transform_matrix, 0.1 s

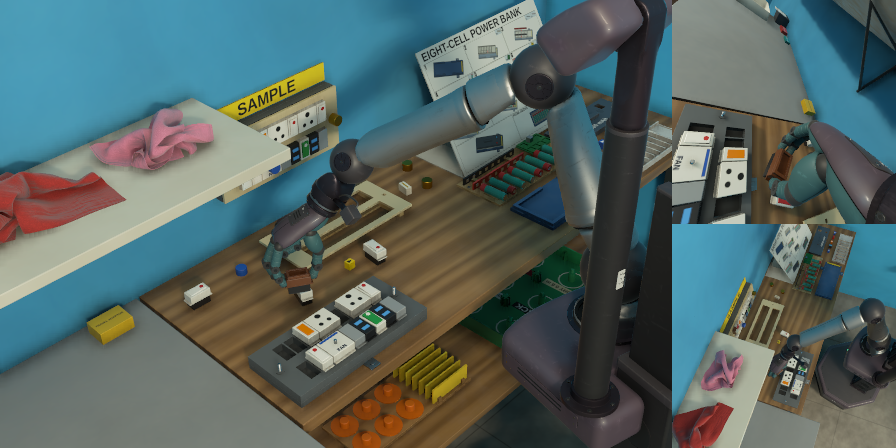R 416 410 122, 0 0 -100, 30 95 0, 40, tips 15 20 124, 24 76 125, 6 75 125, -10 42 56, -22 42 51. Base. Camera -785 955 1148, 73 -38 -57, -50 -87 -5
matrix: -0.955 0.298 -0.002 0.416 0.298 0.955 -0.004 0.410 0.000 -0.005 -1.000 0.122; gripper: 0.040; thumb: 0.015 0.020 0.124; index: 0.024 0.076 0.125; middle: 0.006 0.075 0.125; ring: -0.010 0.042 0.056; little: -0.022 0.042 0.051
base: 0.000 0.000 0.000

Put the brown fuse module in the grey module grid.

matrix: -0.859 0.513 0.002 0.364 0.513 0.859 0.002 0.429 -0.001 0.003 -1.000 0.139; gripper: 0.026; thumb: 0.016 0.033 0.122; index: 0.023 0.068 0.124; middle: 0.006 0.068 0.123; ring: -0.011 0.044 0.055; little: -0.022 0.042 0.050
